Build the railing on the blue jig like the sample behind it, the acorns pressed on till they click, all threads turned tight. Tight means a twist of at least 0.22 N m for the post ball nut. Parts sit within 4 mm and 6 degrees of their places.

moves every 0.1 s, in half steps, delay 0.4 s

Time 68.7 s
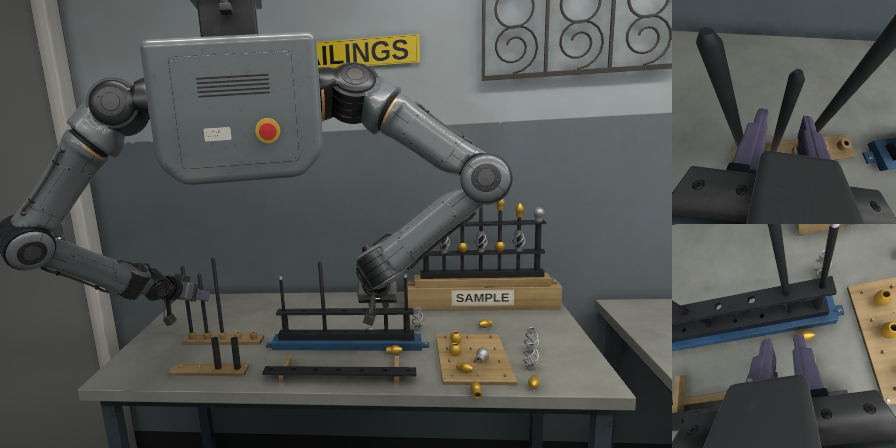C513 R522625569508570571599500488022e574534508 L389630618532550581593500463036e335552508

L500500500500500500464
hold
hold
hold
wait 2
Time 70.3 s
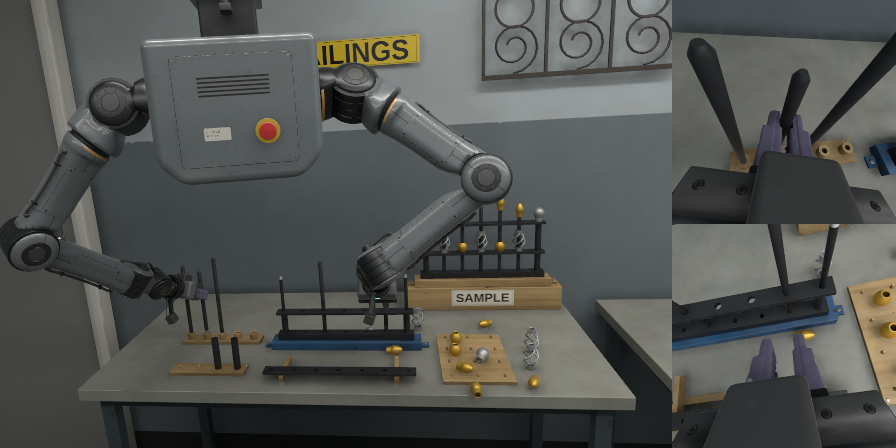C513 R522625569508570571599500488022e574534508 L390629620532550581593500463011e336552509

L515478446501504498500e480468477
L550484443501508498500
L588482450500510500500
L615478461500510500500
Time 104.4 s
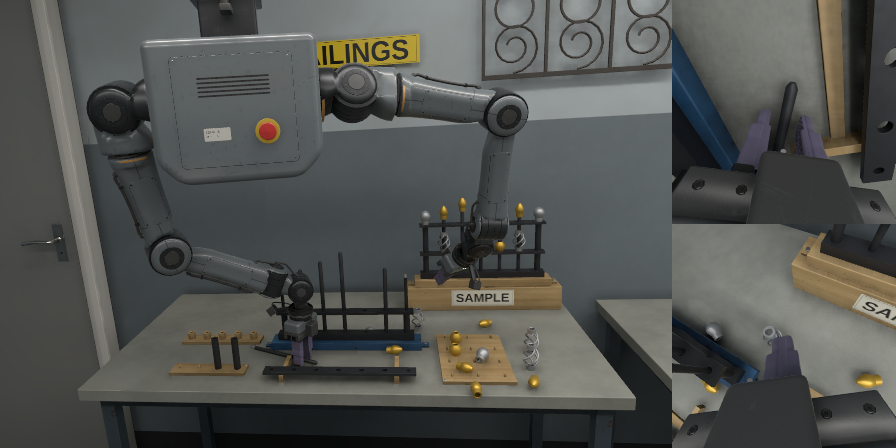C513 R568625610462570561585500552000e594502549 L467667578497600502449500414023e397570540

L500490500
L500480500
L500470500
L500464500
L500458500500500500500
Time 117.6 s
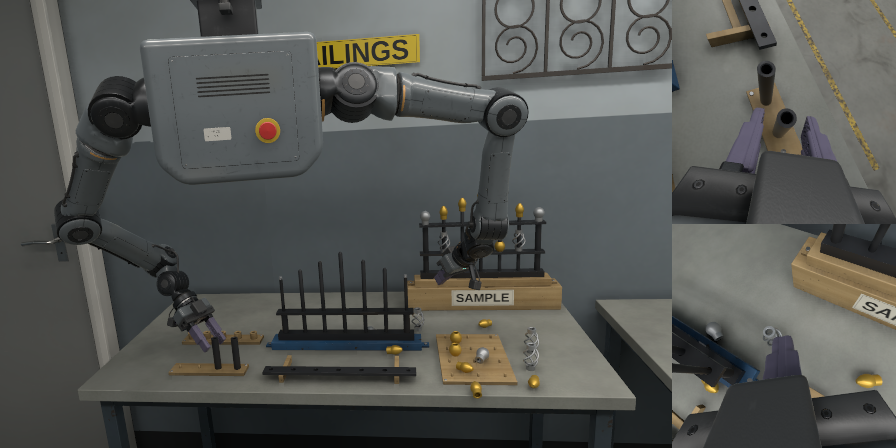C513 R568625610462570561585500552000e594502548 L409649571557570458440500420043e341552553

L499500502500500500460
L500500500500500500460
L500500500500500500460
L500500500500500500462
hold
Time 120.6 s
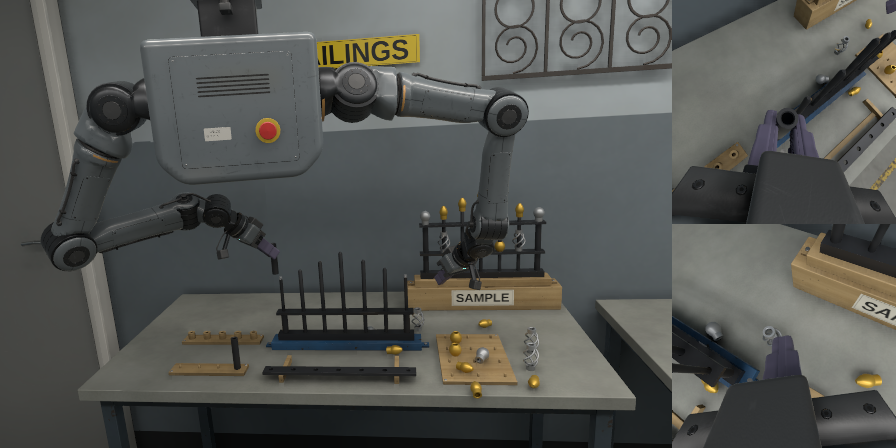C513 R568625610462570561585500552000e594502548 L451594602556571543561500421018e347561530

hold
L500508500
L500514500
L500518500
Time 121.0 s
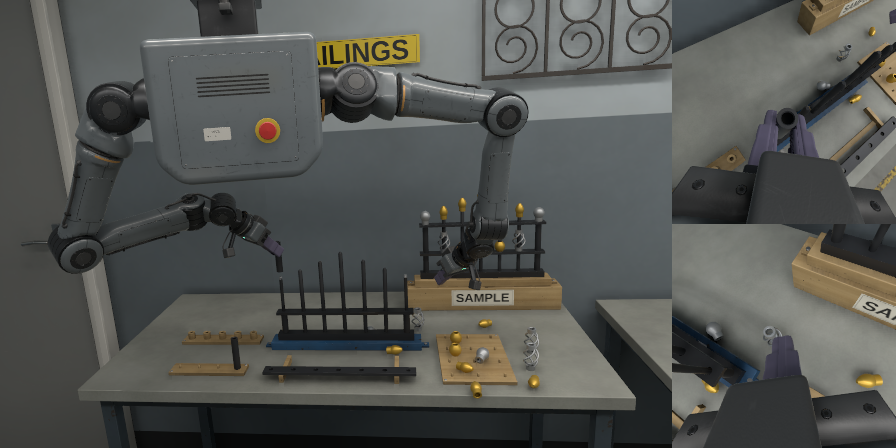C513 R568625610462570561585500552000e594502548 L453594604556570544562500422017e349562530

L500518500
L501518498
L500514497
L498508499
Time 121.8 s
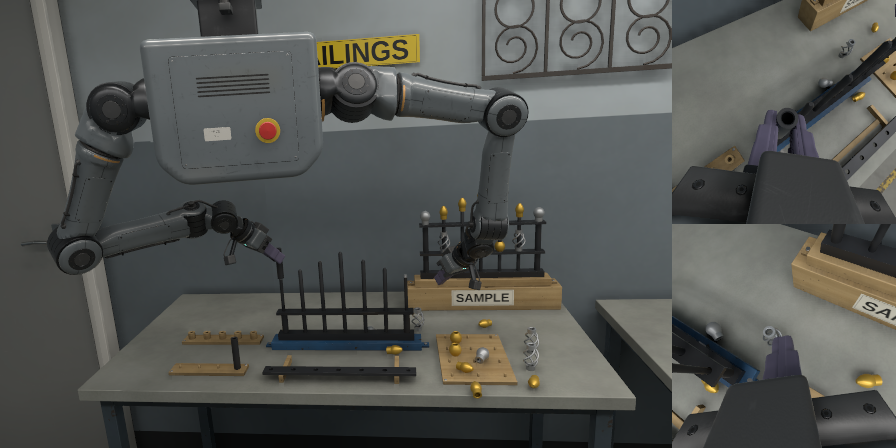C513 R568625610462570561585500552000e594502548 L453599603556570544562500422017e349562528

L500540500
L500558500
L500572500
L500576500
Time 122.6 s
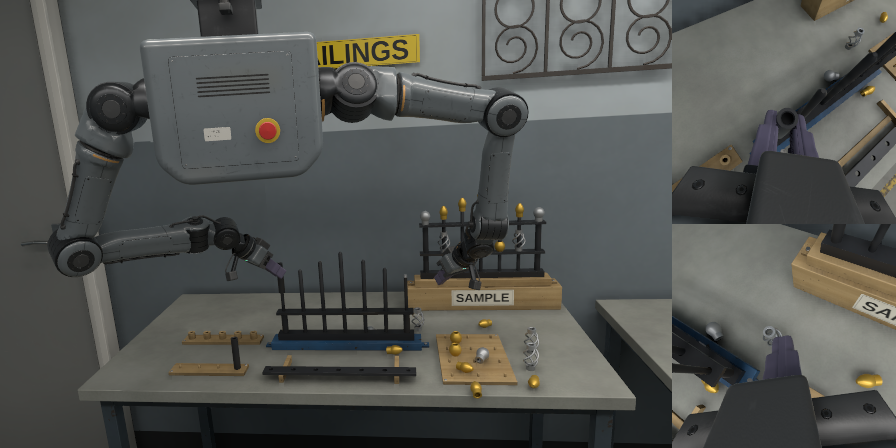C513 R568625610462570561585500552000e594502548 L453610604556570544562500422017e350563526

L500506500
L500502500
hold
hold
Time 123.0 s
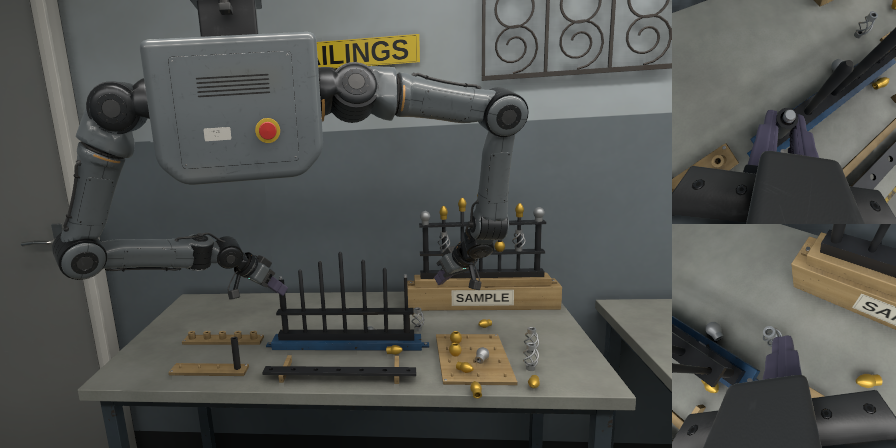C513 R568625610462570561585500552000e594502548 L453624604556570544562500422017e353564525

R500500500500500500540 L500500500500500500512
R500500500500500500540
R500500500500500500540
R500500500500500500540
R500500500500500500534
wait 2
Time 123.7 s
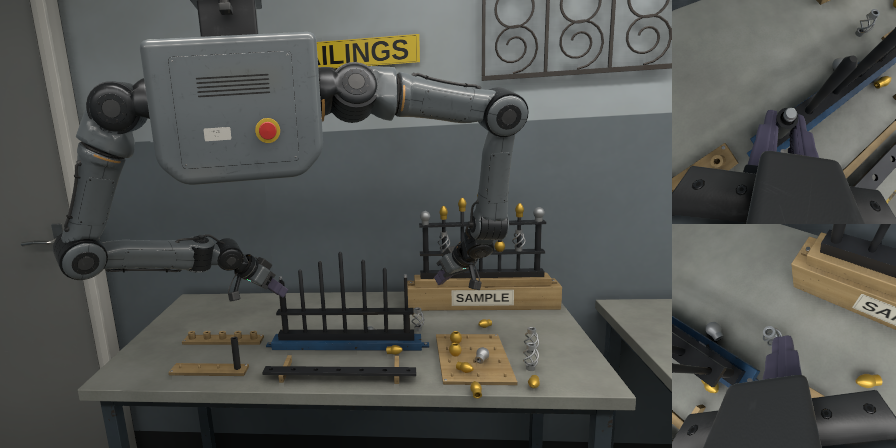C513 R568625610462570561585500552000e594502548 L453624604556570544562500422017e353565525

hold
R499500489 L497494498
R495500471 L491484493e483492499
R484502439498496499500 L478474485
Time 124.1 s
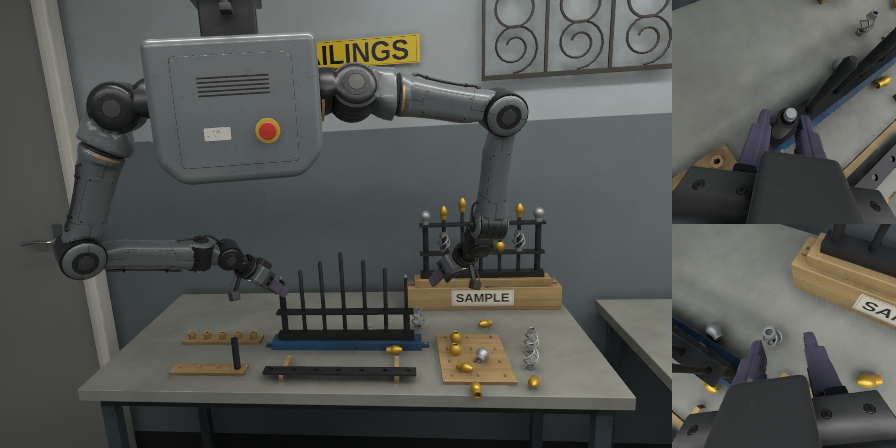C513 R568625610462570561585500552042e594502548 L453624604556570544562500422029e353565525

R467502410498490496500 L465466480
R444504397497484495500 L446470475
R418506404495480496500 L424484473
R395508427495478496500 L407496475
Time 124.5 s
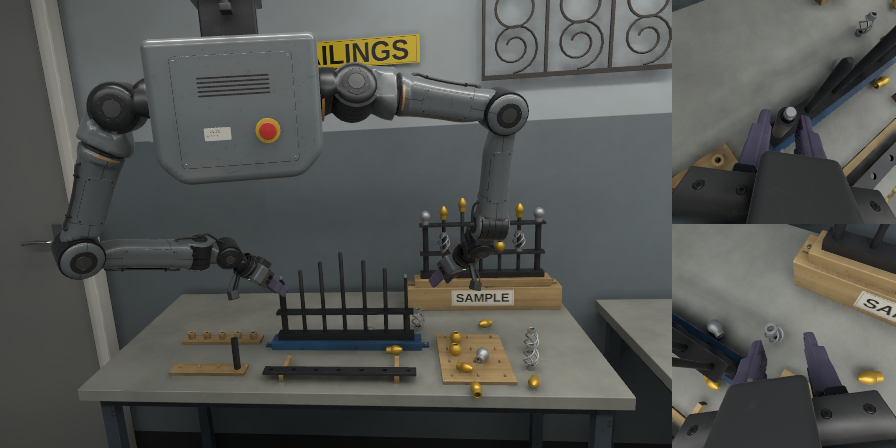C513 R568625607463570561585500552042e594502548 L452623603556570544562500422029e352564525

R381510451495476496500 L402504478
R373510470497474498500 L402510478
R368508482497474498500 L404512480
R368508487497474498500 L402512478
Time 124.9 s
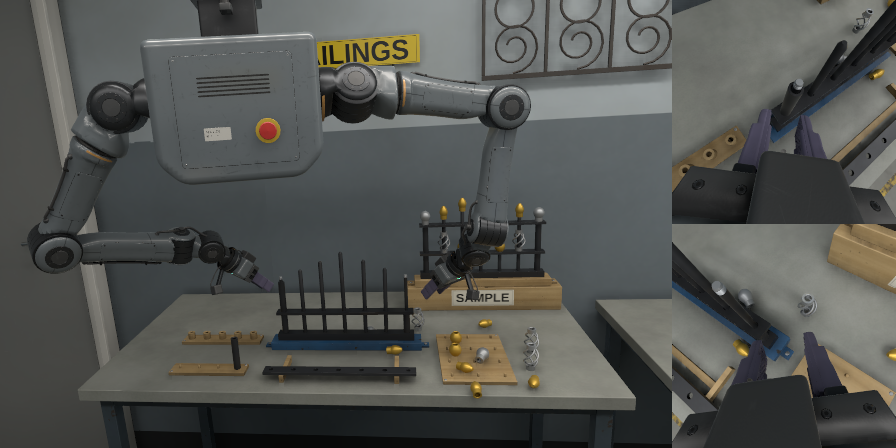C513 R556625587458572555579499561042e594500547 L441617598556570544562500422029e340557520

R369508488497474500500 L402514478
R368508487497476500500 L404514480
R369508485497476500500 L404514480
R369508485499474502500 L401512480
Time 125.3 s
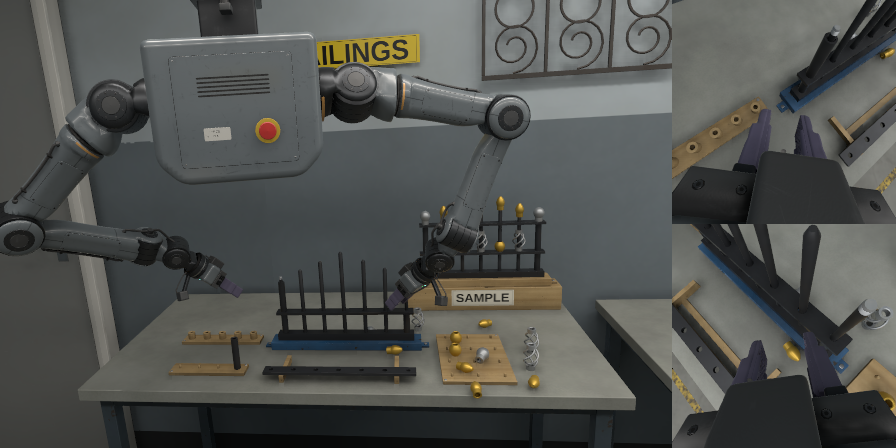C513 R529628578451575545566499575042e593506544 L419619593556570544562500422029e326544515

R369508488499474502500 L402512478
R369508488500474503500 L409512479
R370506486500476503500 L418512484
R370506486499476504500e435582515 L437510486
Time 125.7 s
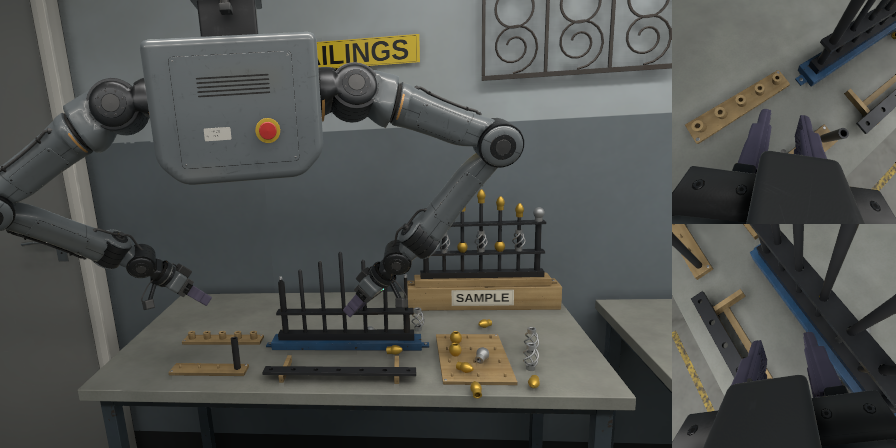C513 R500630576444576534551500586042e589521540 L398622588556570544562500422029e316530511

R370508486501474506500e427580521 L459506490
R371508489503476505500e418576519 L478504495
R370510486501480506500
R380514487499484504500 L498500499
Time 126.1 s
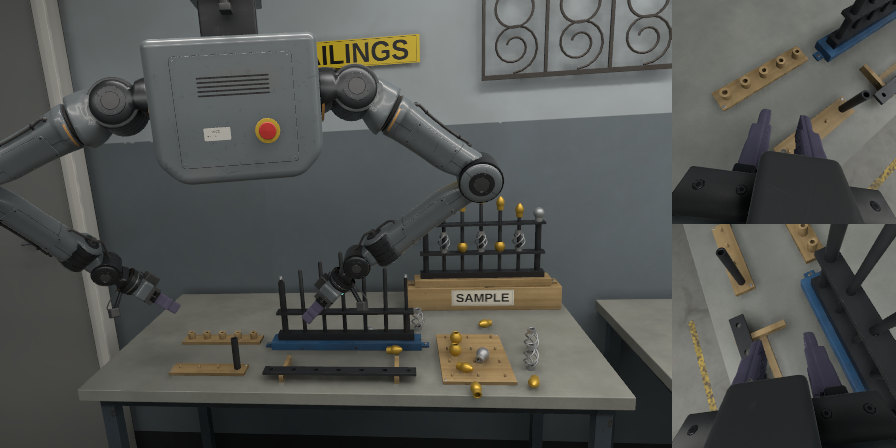C513 R471631573437575522534500594042e577540539 L378624584556570544562500422029e311519511

R402518491500490503500
R433522495
R466528498
R489524501 L502500501
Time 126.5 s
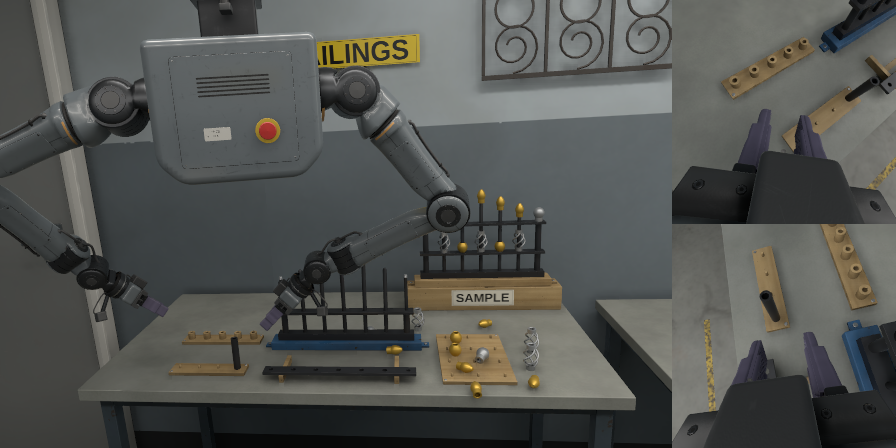C513 R442633570431572511516500599042e559557543 L372625582556570544562500422029e310516511

R499512502
hold
hold
R496512499
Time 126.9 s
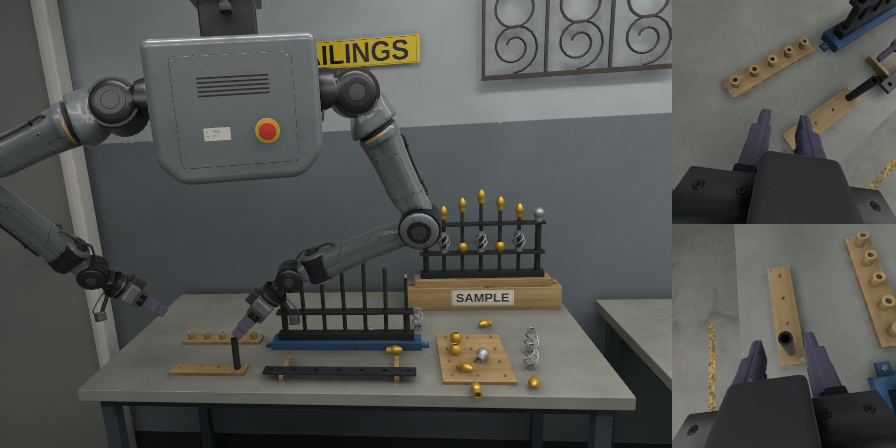C513 R426638568430571508512500599042e545565545 L372625582556570544562500422029e310516511

R492526501
R489536501
R488540503
R489534501
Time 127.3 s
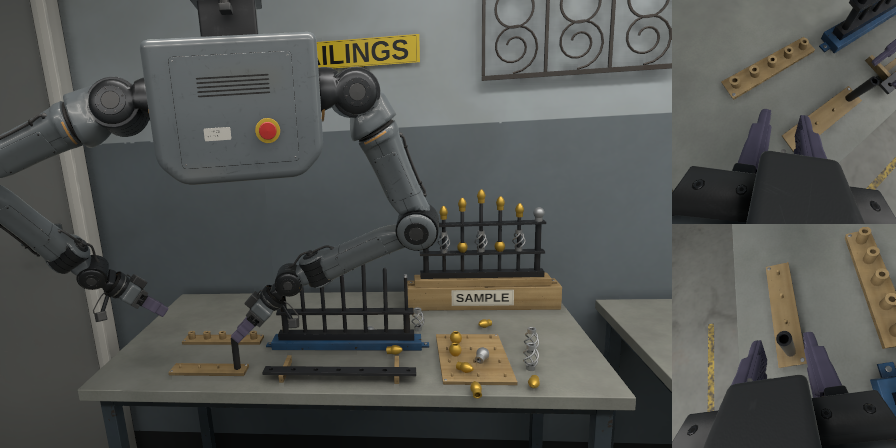C513 R425640569430571508512500599042e545565545 L372625582556570544562500422029e310516511

R492522501
R497512500
hold
hold
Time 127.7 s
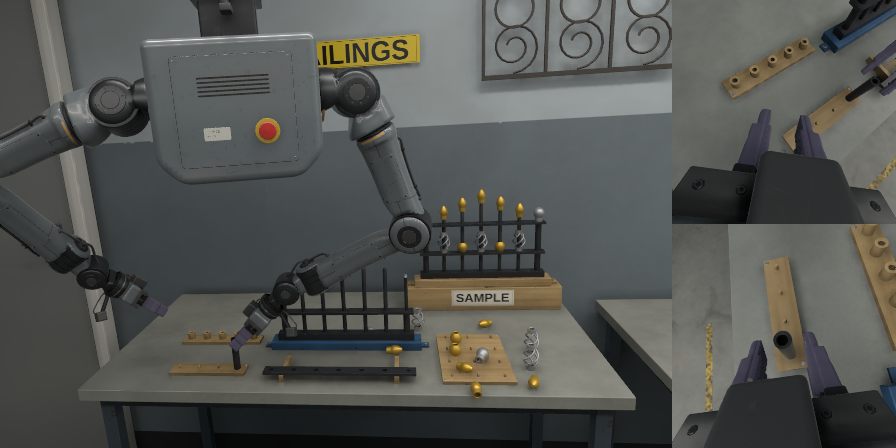C513 R423647569430571508512500599042e540567545 L372625582556570544562500422029e310516511

hold
R500498500500500500460
R500500500500500500460
R500500500500500500460
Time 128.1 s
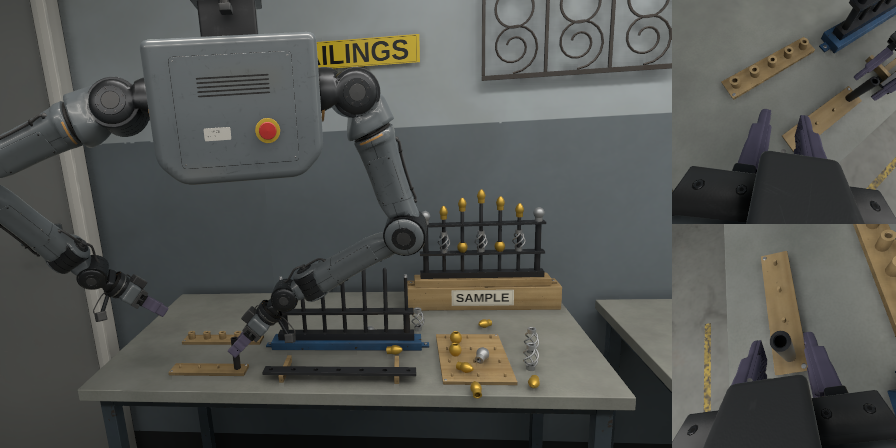C513 R422650569430571508512500599042e537568545 L372625582556570544562500422029e310516511

hold
hold
R500500500500500500468
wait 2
R500492500
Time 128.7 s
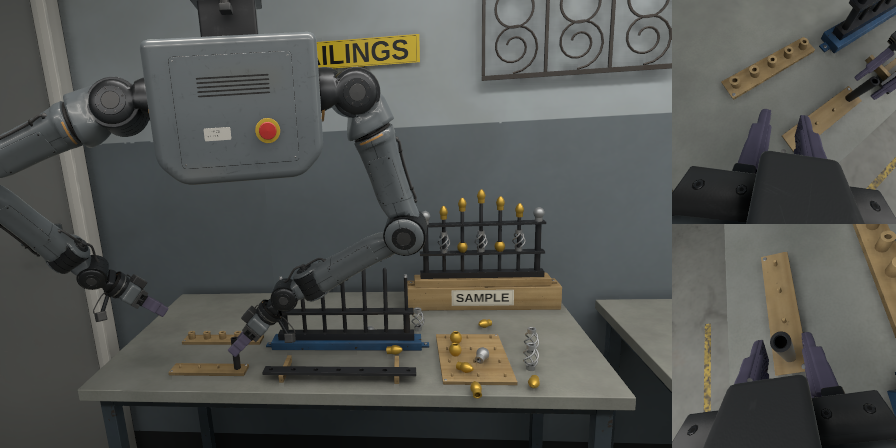C513 R422650569430571508512500599031e537568545 L372625582556570544562500422029e310516511

R500480500
R507464501
R522448502500498500500
R549440506500496500500
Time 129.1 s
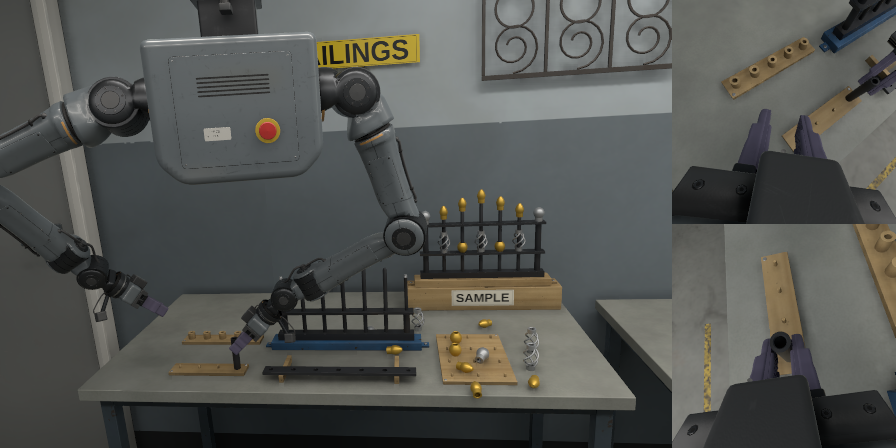C513 R422650569430571508512500599018e537568545 L372625582556570544562500422029e310516511

R584440510500494500500
R609444510500490500500e604440524
R617446511502486501500
R618448512500484503500
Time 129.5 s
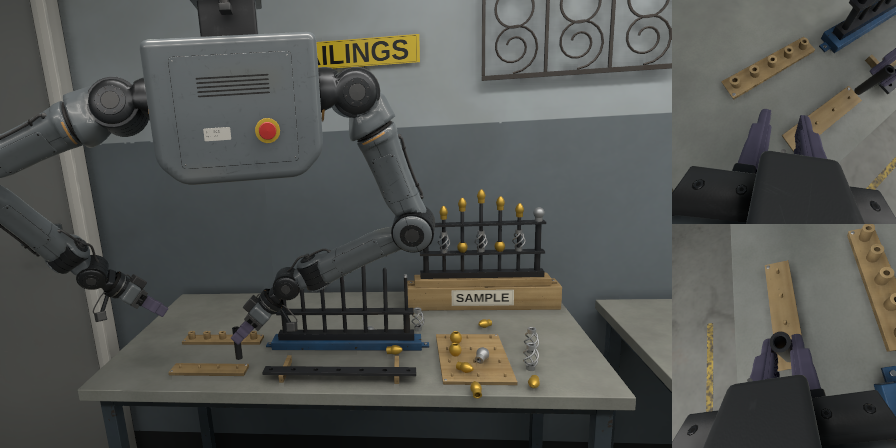C513 R425641569430571508511500599018e542566545 L372625582556570544562500422029e309516511

R618450512499482502500
R618452512500482500500
R618452512500484500500
R619452511500484500500
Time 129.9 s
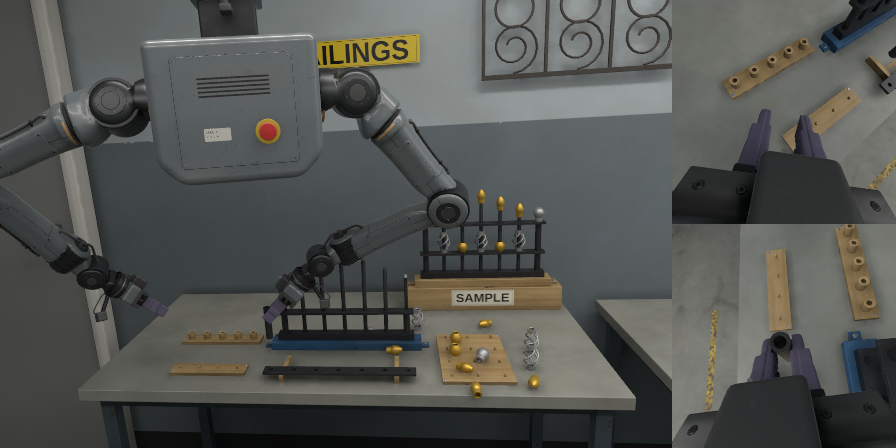C513 R449628571429571502503500600018e563554549 L372625582556570544562500422029e309516511

R619452511500484500500
R618452512500484500500
R618452512499484502500
R618452512499484502500
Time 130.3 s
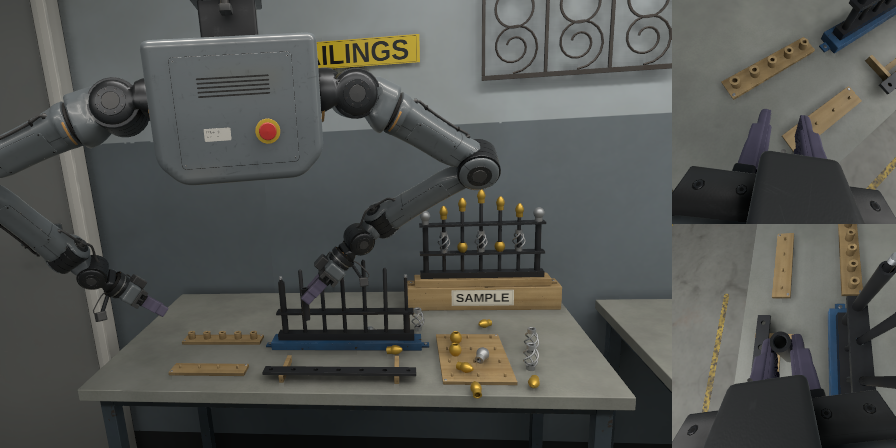C513 R475618574430571493490500600018e582532553 L372625582556570544562500422029e309516511

R621452512500484500500
R620452513500484500500
R618452515500484500500
R611456521500484500500
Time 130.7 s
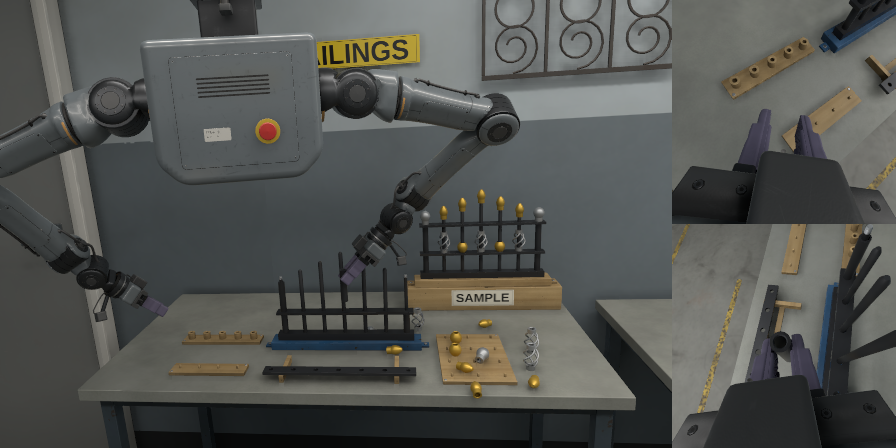C513 R502607576431571484478500598018e592507555 L372625582556570544562500422029e309516511

R600462531500486500500
R573472543500492500500
R540488555500496500500
R516504551
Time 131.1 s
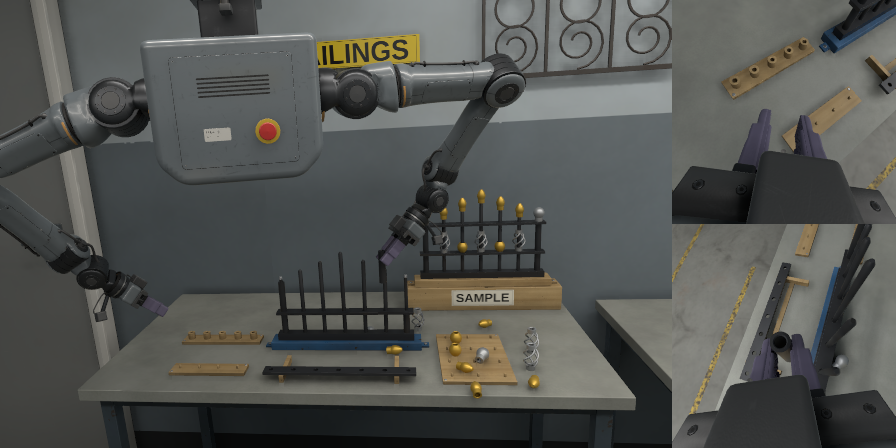C513 R525597579433571477468500595018e594485555 L372625582556570544562500422029e309516511

R504518531500498500500
R501518511
R500510503
hold
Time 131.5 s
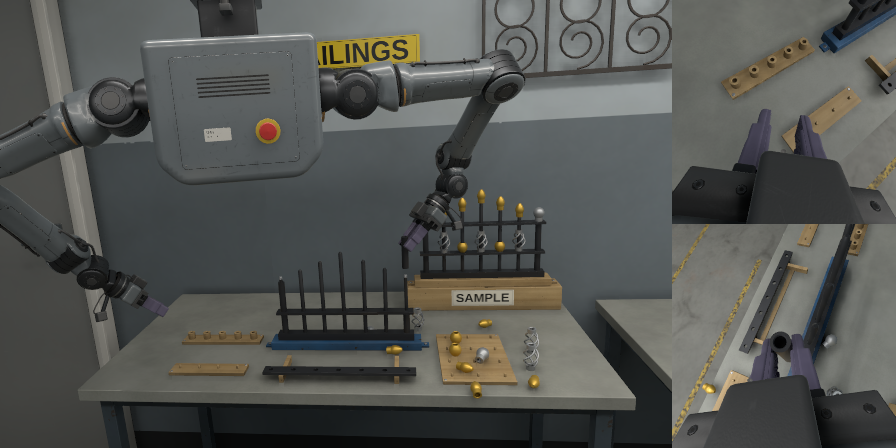C513 R541591588435571473461500592018e594483556 L372625582556570544562500422029e309516511

hold
hold
R500506500497500500500
R499512502
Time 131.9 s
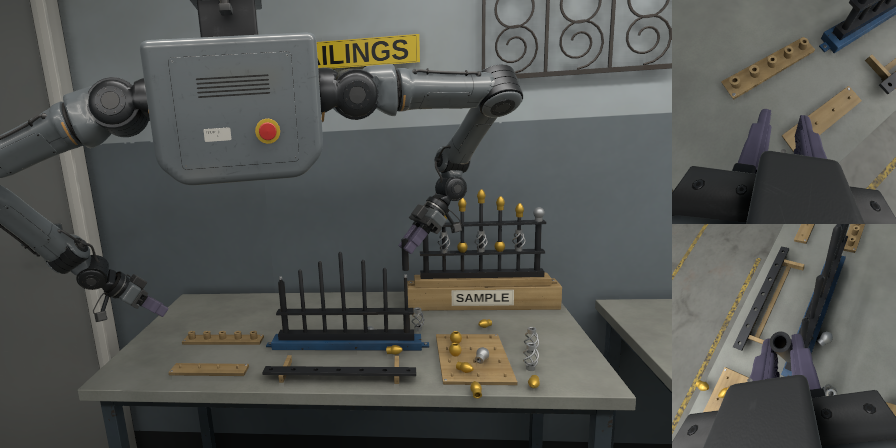C513 R542594592435571472461500592018e594491556 L372625582556570544562500422029e309516511

R496516502
R500516500
R500516500
R500512500
R500506500
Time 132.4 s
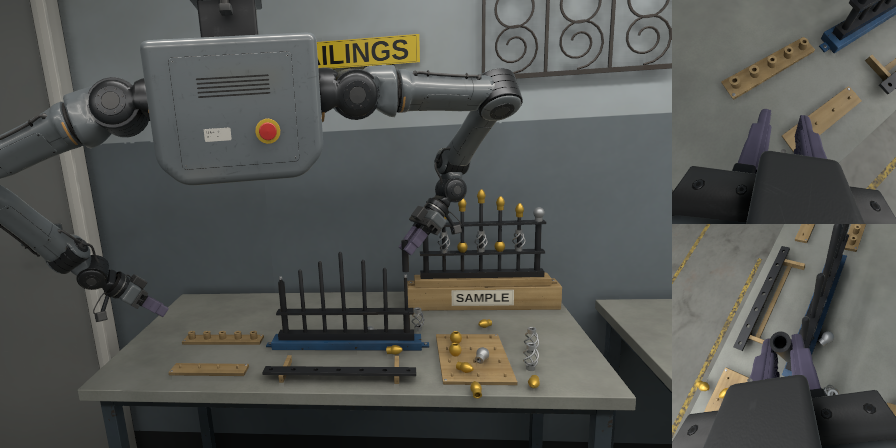C513 R542596592435571472461501592018e594494557 L372625582556570544562500422029e309516511

hold
R500500500
hold
R500502500
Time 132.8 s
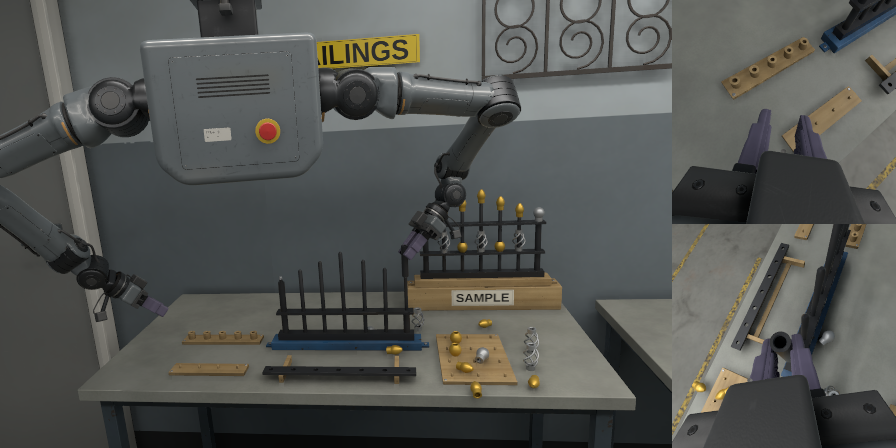C513 R542599592435571472461501592018e593497557 L372625582556570544562500422029e309516511

R500508500
R500518500
R500540500
R502558501
R500572500
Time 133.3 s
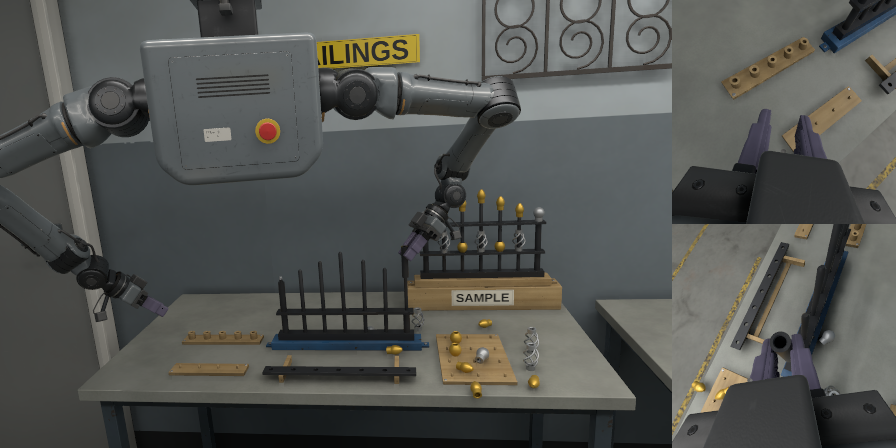C513 R542599592435571472461501592018e593498557 L372625582556570544562500422029e309516511

R500578500
R500566500498500499500
R500548500
R502530501
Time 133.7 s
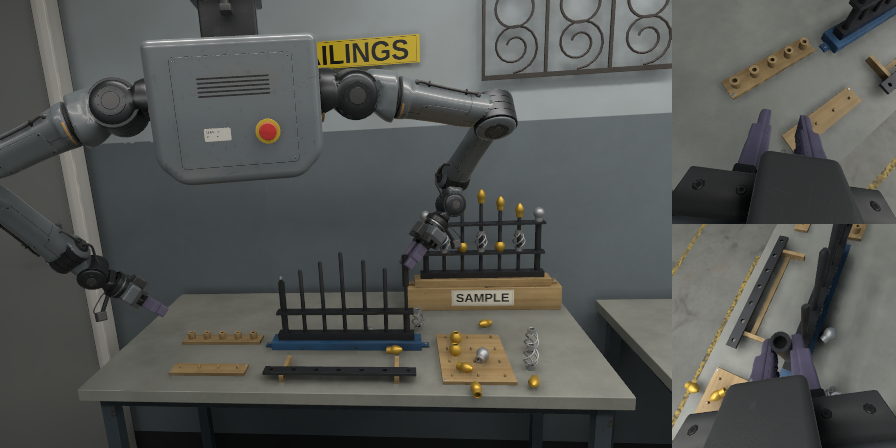C513 R542608592435570472461501592018e592506558 L372625582556570544562500422029e309516511

R500518500
R500508500
hold
hold
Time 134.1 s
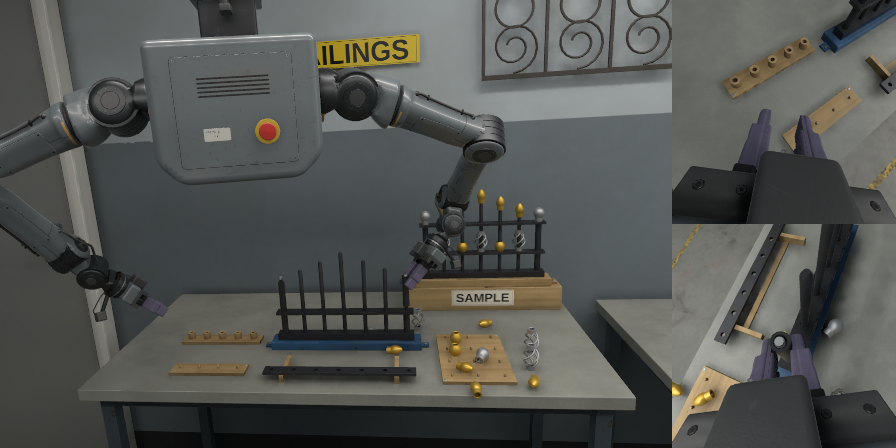C513 R542621592435570471461501592018e587519560 L372625582556570544562500422029e309516511

R500500500500500500540
R500500500500500500540
R500500500500500500540
R500500500500500500540
R500500500500500500539
hold
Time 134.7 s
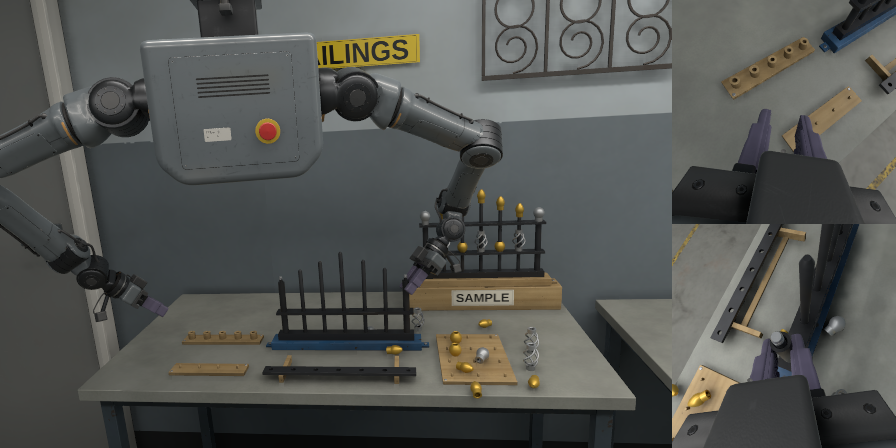C513 R542624592435570471460501592018e586521561 L372625582556570544562500422029e309516511

hold
hold
R505494504
R513482506
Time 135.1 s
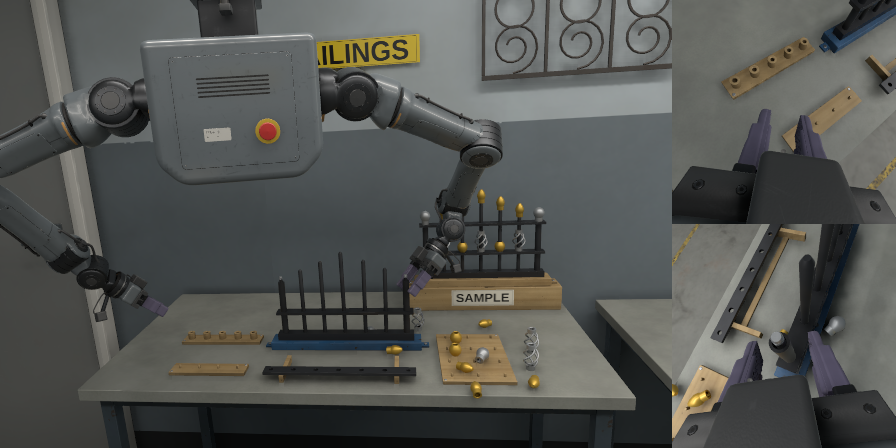C513 R542624592435570471460501592052e586521561 L372625582556570544562500422029e309516511

R521474512
R526472516
R527484521501506498500
R523506526501514496500
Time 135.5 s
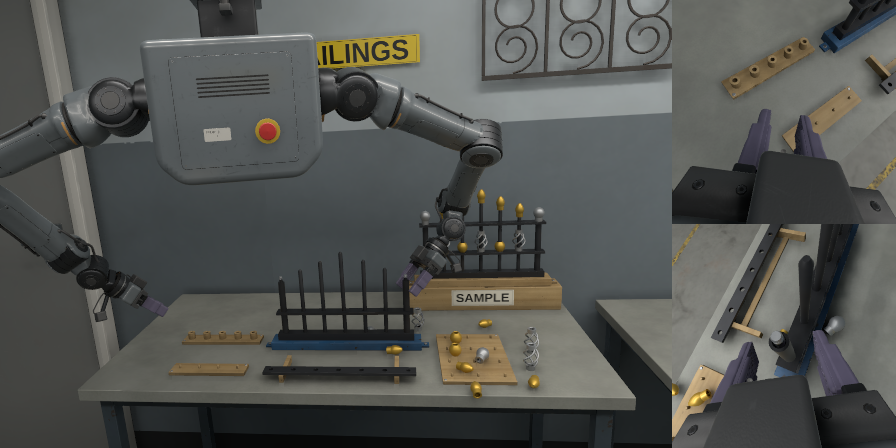C513 R542623593435570471460501592062e586521561 L372625582556570544562500422029e309516511

R517524526501520496500
R512530527502526494500
R513530526502528494500
R511530524501528496500
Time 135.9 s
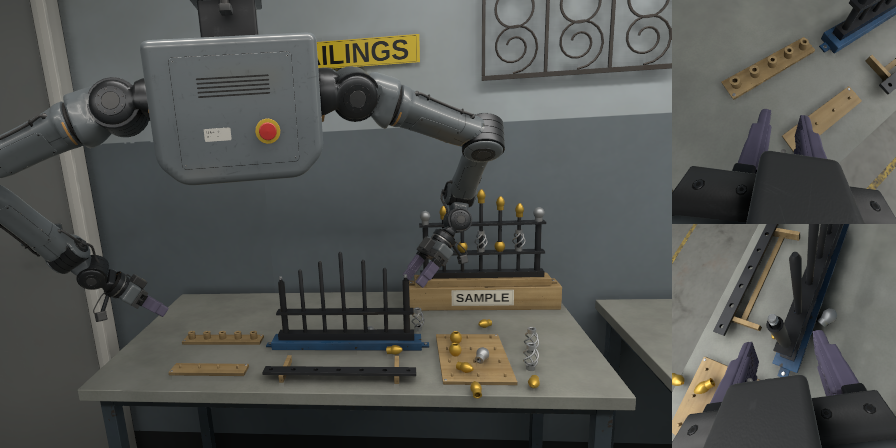C513 R547619596435571472462501593062e587518561 L372625583556570544562500422029e309516511

R509532525502528497500
R509534525501528498500
R510534523501528498500
R509532525503530500500
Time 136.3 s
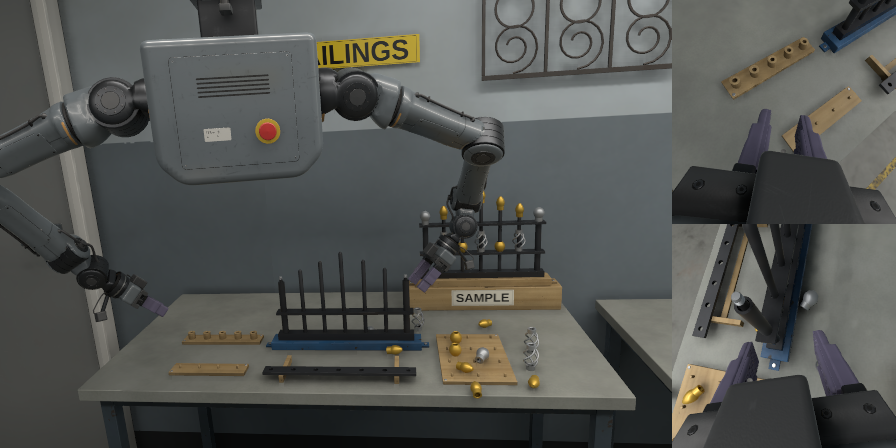C513 R551625602434574487482502598062e587520560 L372625582556570544562500422029e309516511

R508532522503530502500
R508532522503528502500
R507532523502528504500
R507532523502528504500
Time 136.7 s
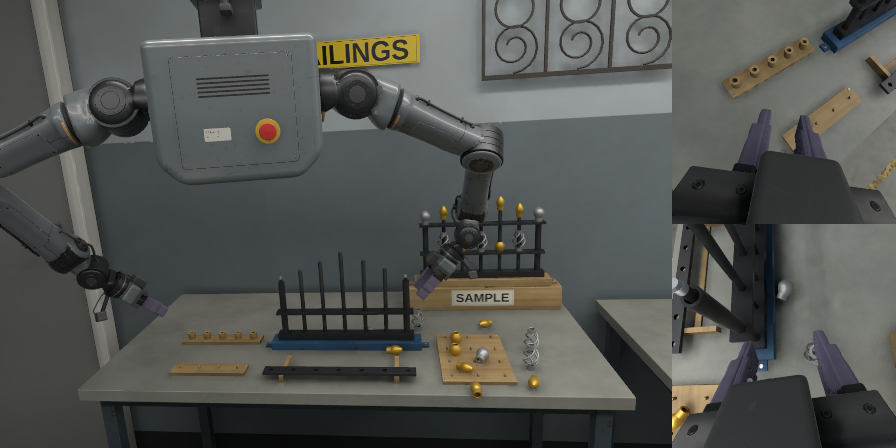C513 R553633608434575502503501600062e586524557 L372625583556570544562500422029e309516511

R507536523502524504500
R504544521502520504500
R498542519500514503500
R494534511
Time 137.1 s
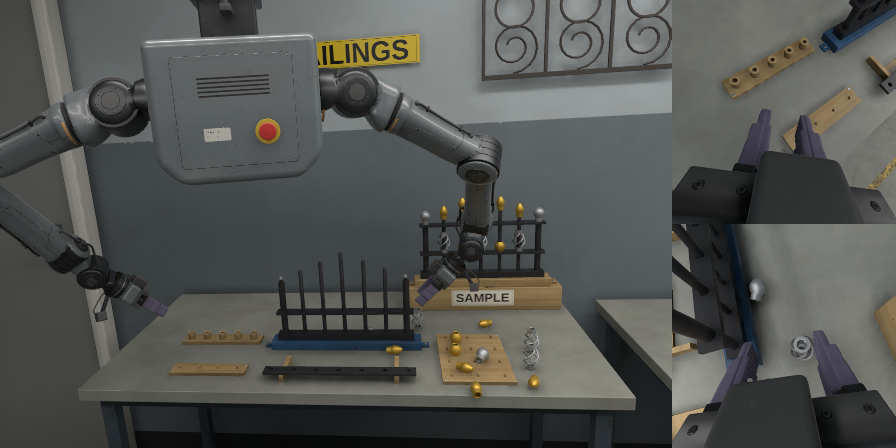C513 R555640613433573517525500597062e583530554 L372625582556570544562500422029e309516511

R496520505
R497508500
R500502500
hold
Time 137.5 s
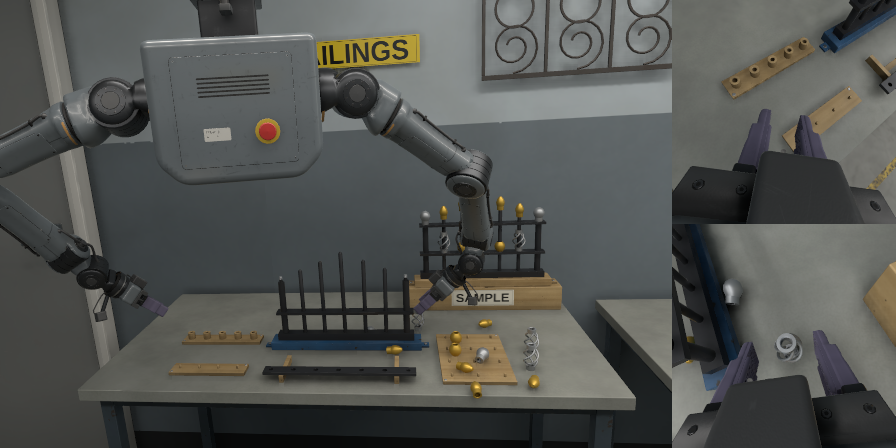C513 R555648617434571526537500593062e577538555 L372625582556570544562500422029e309516511

hold
R496514502
R492528504
R486538504
